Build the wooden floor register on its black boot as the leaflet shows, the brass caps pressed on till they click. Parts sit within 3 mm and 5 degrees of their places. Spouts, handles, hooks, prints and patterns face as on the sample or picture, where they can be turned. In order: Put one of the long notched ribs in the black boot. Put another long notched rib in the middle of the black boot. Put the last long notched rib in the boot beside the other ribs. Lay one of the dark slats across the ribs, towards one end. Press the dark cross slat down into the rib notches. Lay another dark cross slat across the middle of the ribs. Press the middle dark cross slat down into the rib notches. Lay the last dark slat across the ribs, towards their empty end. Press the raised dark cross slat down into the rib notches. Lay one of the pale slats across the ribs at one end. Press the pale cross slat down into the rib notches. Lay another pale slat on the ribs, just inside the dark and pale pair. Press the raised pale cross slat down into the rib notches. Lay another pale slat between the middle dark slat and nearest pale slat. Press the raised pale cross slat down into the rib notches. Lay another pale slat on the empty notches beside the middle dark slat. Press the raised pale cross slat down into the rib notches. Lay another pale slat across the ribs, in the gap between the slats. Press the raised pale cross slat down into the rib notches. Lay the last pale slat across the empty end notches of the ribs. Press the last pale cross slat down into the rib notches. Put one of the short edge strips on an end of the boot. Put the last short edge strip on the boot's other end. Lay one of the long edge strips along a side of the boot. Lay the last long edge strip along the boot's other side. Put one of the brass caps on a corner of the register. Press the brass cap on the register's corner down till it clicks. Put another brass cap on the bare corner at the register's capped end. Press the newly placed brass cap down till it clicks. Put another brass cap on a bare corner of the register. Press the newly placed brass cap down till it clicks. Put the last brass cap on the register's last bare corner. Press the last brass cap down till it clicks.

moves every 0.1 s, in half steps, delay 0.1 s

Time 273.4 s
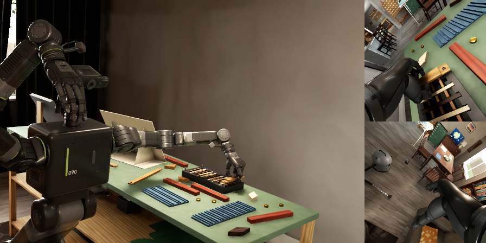C511 R429555520500600500573500432096t515488623i521606624m504606625r487607622l472604602e362567526 L576666737503600502434501575011t517471607i518436608m506455563r490457556l478459551e486624745

L498496498502502496500
L498496498
L498500498
L498504498500500498500
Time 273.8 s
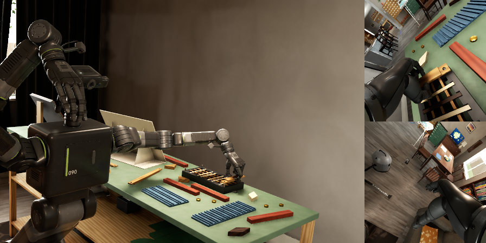C511 R429555520500600500573500432096t515488623i521606624m504606625r487607622l472604602e362567526 L576666737505600503434501575011t517471607i518436608m506455563r490457556l478458551e485624745

L498504498
L500504498
L500504498
L500504498
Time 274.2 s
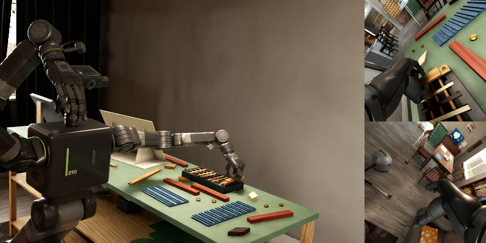C511 R429555520500600500573500432096t515488623i521606624m504606625r487607622l472604602e362567526 L576668737505600503434502575011t517471607i518436608m506455563r490457556l478459551e485625745

hold
hold
hold
L498500498499500506500
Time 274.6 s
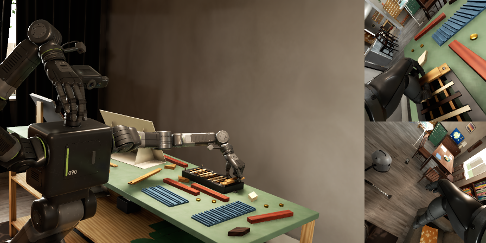C511 R429555520500600500573500432096t515488623i521606624m504606625r487607622l472604602e362567526 L576668737505600503434502575011t517471607i518436608m506455563r490457556l478459551e485625745

L498502498499498512500
L500504498497498512500
L500504498497500508500
L498506498495500506500
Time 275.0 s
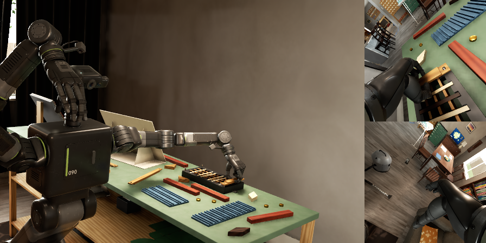C511 R429555520500600500573500432096t515488623i521606624m504606625r487607622l472604602e362567526 L576669737498600501434498575011t517471607i518436608m506455563r490457556l478459551e488622744

L498508498
L498506498498500502500
hold
hold
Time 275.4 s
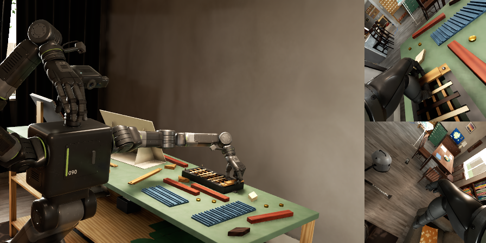C511 R429555520500600500573500432096t515488623i521606624m504606625r487607622l472604602e362567526 L576671737497600499434499575011t517471607i518436608m506455563r490457556l478459551e489622743

L500500498
L502504496
L502506496
L500506496
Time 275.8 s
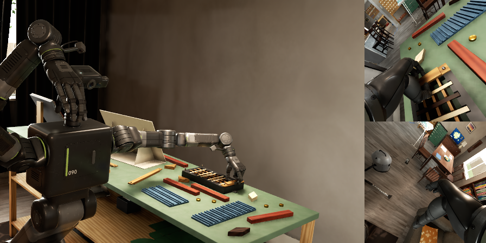C511 R429555520500600500573500432096t515488623i521606624m504606625r487607622l472604602e362567526 L576672737497600499434499575011t517471607i518437608m506455563r490457556l478459551e489622743

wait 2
Lt499495498i501507497
Lt500498499i501503499
Lt500501500i500499500
Lt500502500
Lt500503500i500498500
Lt500503500i500497500
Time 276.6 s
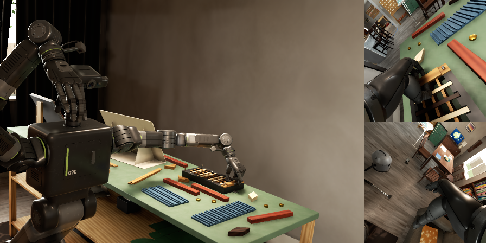C511 R429555520500600500573500432096t515488623i521606624m504606625r487607622l472604602e362567526 L576672736497600499434499575014t517473607i518436608m506455563r490457556l478459551e489622743

Lt499505500i499494500m500501502r500501501l500501501
Lm500501505r500501502l500501504
Lt499502499i499497499m500501506r500502506l500501503
Lt500499499m500500506r500501504l501501506
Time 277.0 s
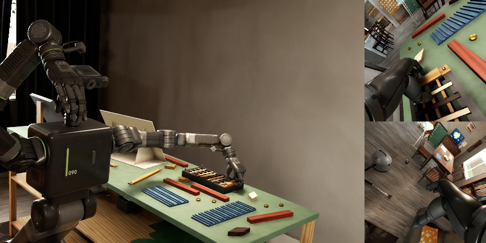C511 R429555520500600500573500432096t515488623i521606624m504606625r487607622l472604602e362567526 L577672736497600499434499575020t516478607i517430608m506456567r490458559l478460554e489622743

Lm500500506r500503504l501501504
Lm500501505r500502503l501501504
Lr500501503
Lm500500502
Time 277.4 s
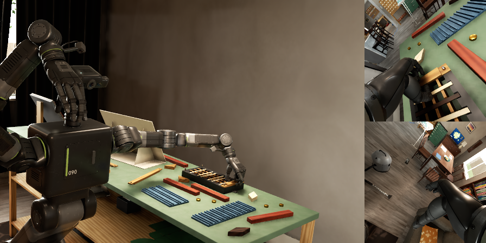C511 R429555520500600500573500432096t515488623i521606624m504606625r487607622l472604602e362567526 L577672736497600499434499575018t517477606i517430607m506457573r490461564l479461559e489622743

hold
L498494498t500502500i500498500r500499501
L498482498r500499501
L500466498r500499501
L502450498500500502500r500500501
